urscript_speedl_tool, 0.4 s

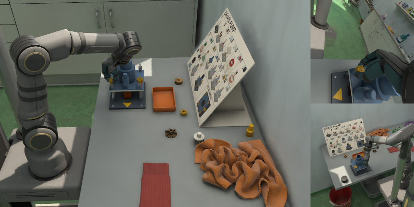R -171 703 997, 0 100 -1, -71 1 70, 16, tips 13 24 104, 18 53 105, 3 54 105. Base. Camera 809, -1 63 77, 100 1 0

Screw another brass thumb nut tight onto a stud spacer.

speedl(in_tool([0.000, 0.002, -0.002, -0.01, -0.01, 1.29]), a=5)
rq_move(250)
set_thumb([-0.001, -0.005, 0.005])
set_index([0.000, 0.004, 0.003])
set_middle([0.000, 0.000, 0.000])
set_base([0.000, 0.000, 0.000])
